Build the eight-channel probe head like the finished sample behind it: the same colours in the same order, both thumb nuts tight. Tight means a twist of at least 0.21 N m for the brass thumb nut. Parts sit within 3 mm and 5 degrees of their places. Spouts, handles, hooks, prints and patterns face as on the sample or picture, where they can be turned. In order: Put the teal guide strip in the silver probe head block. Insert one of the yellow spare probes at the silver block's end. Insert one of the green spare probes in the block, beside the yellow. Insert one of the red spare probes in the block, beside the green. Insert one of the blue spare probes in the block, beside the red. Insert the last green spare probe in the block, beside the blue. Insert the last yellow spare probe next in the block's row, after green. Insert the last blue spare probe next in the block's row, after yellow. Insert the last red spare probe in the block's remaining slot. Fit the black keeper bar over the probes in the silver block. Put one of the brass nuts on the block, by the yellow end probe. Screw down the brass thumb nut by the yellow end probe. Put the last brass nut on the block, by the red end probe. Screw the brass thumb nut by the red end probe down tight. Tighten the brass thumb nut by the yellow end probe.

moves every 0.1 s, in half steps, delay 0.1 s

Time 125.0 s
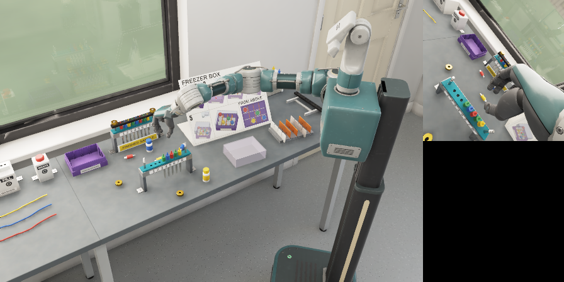C537 R460728574495600503417494555025t515527624i524566625m506567625r490540566l479539559e541698617

R539434588500498513500
R544446594501498520500
R545454596502498526500
R547462595504498529500
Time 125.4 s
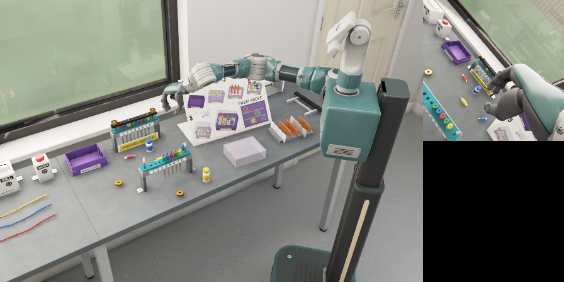C537 R466717591484599504417484554025t515527624i524566625m506567625r490540566l479539559e548696633

R547464595507500530500e581508595
R548466597508500525500e582502584
R548466597510500520500e584498576
R548470597510498511500e584494567
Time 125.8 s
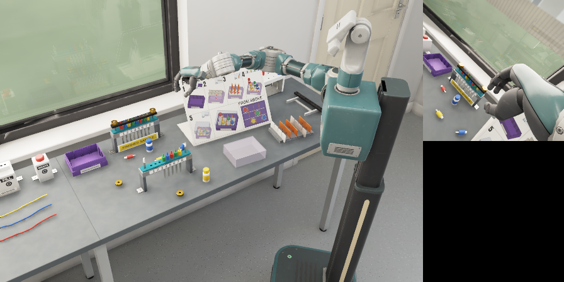C537 R476709614463592509423464552025t515527624i524566625m506567625r490540566l479539559e568697656

R548468597509498504500e584486558
R550470596508500498500e582484550
R552474595508500498500
R552478597509500495500
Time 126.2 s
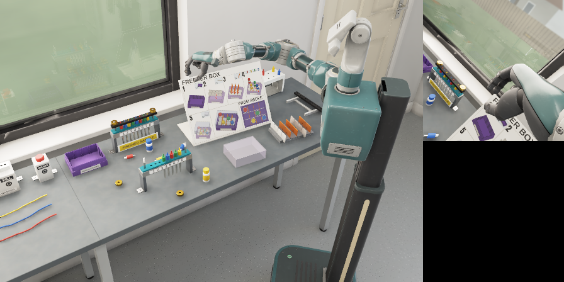C537 R486703635462591514423460549025t515527624i524566625m506567625r490540566l479539559e586694667

R555480598509500495500
R556482595509500495500
R558488594508500498500
R560490593507500496500
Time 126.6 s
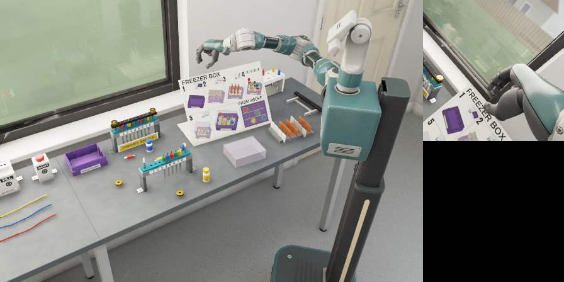C537 R498699656464591519421459547025t515527624i524566625m506567625r490540566l479539559e604692673

R562494594509500495500
R564498593509500495500
R565502590509500495500
R568504588506500495500
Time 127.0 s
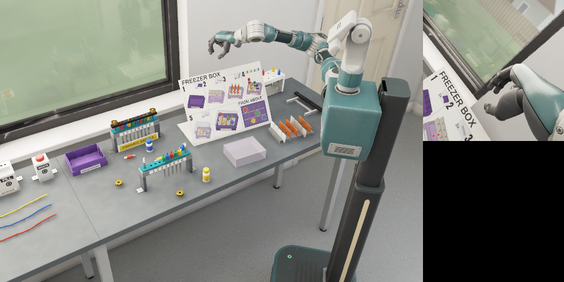C537 R511699676467591525420459544025t515527624i524566625m506567625r490540566l479539559e624690675

R570508587506500495500
R570512587506500495500
R571518585508498494500
R572520582508500494500e575490484
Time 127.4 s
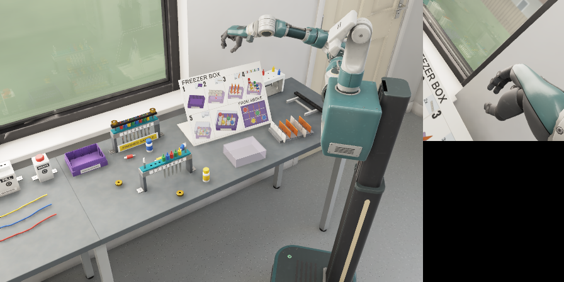C537 R526702695471591529418460542025t515527624i524566625m506567625r490540566l479539559e641687673

R574522581506500495500e567494481
R575524578504500495500
R576528578505500493500
R576530578503500492500
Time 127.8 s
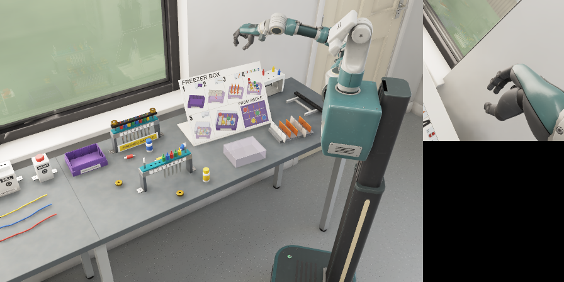C537 R541707713474591532416462540025t515527624i524566625m506567625r490540566l479539559e654685668

R576532578496500488500
R576534578488500486500
R576536578481498485500
R576536578477498485500
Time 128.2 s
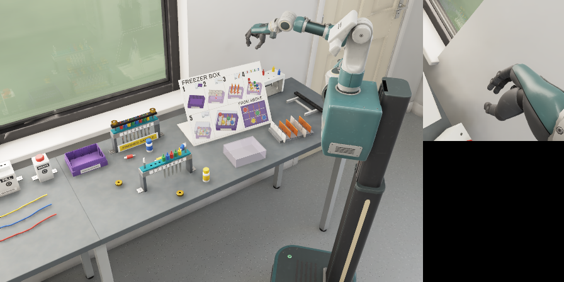C537 R557715729483595525413473542025t515527624i524566625m506567625r490540566l479539559e658684666

R576536578474498484500
R574542574475498486500
R573548570479498490500
R571558562486498494500
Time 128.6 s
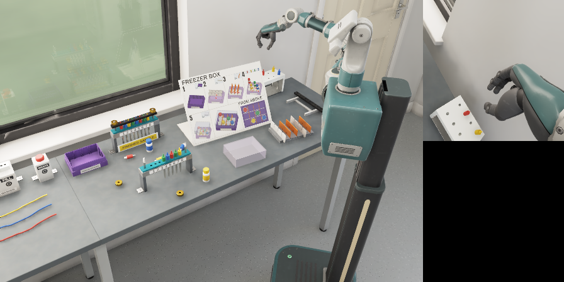C537 R573724744491599507411489544025t515527624i524566625m506567625r490540566l479539559e653685669

R565570556
R556582547496500497500
R543592534499500498500
R526584520
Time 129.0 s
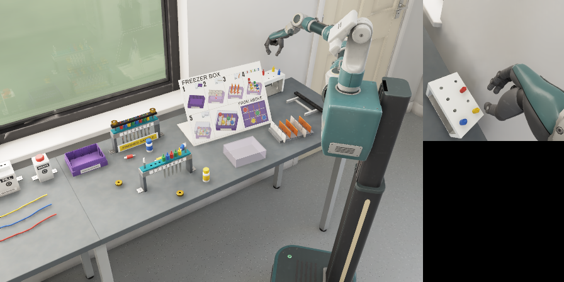C537 R585741755492600503410492544025t515527624i524566625m506567625r490540566l479539559e647688671

R513562507
R504534500
R503514496
hold
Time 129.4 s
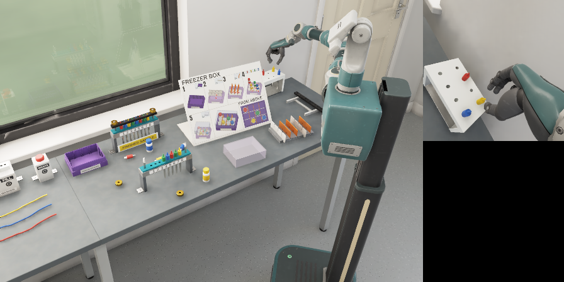C537 R587750757492600504410492543025t515527624i524566625m506567625r490540566l479539559e645689672

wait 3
R499496494
R498496492
R498496492
hold
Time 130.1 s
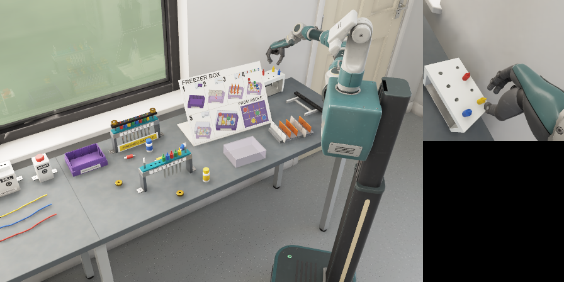C537 R586750756493600504410492544025t515527624i524566625m506567625r490540566l479539559e645689672

hold
hold
R502508495
R502520495
R500528496
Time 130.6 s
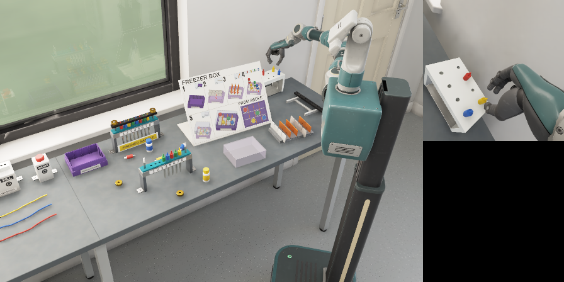C537 R586752756493600504410492544025t515527624i524566625m506567625r490540566l479539559e644689672

R500532496
R500530496
R499524494
R499514494
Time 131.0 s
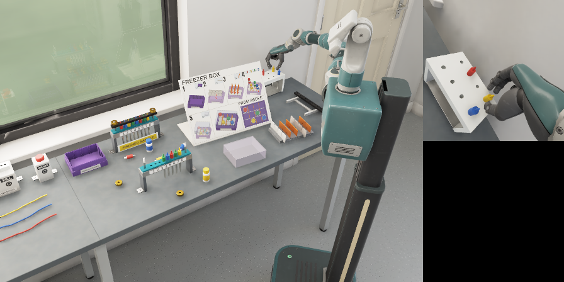C537 R586759756493600504410492543025t515527624i524566625m506567625r490540566l479539559e642690672

R502504495
hold
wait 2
Rt500503500i500497500m500497500
Rt500505500i500495500m500495500
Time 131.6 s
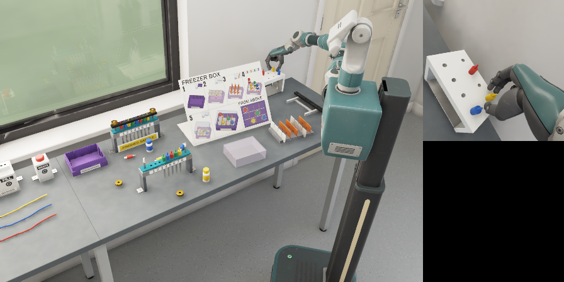C537 R586760756493600504410492543024t515527624i524566626m506567625r490540566l479539559e642690672

Rt500505500i500494500m500495500
Rt500505500i500494500m500495500
Rt500504500i500494500m500495500
Rt500504500i500494500m500495500
